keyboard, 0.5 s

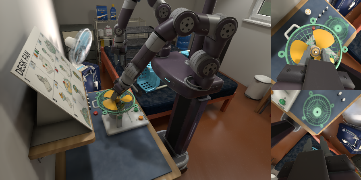R -86 472 975, 0 100 1, -97 0 24, 30. L -75 520 658, -38 88 28, 59 0 81, 37. Base. Camera 754, 3 58 81, 100 -6 0

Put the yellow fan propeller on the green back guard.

L> a1 r3 z15
